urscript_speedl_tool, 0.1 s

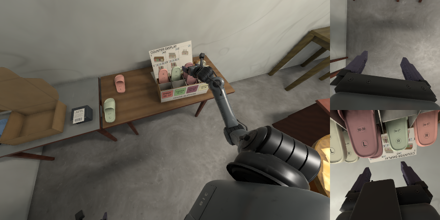R 177 527 653, -22 45 87, -97 0 -25, 88. L -341 718 -203, -35 93 13, 91 30 30, 94. Base. Head -49 60. Camera 1585, 0 87 50, 100 0 0

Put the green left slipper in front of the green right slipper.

speedl(in_tool([0.000, 0.000, 0.000, 0.00, 0.00, 0.00]), a=5) # right
rq_move(17) # right
speedl(in_tool([0.000, 0.000, 0.000, 0.00, 0.00, 0.00]), a=5) # left
rq_move(0) # left
set_base([0.246, 0.107, -0.01])
set_head([0.00, 0.00])
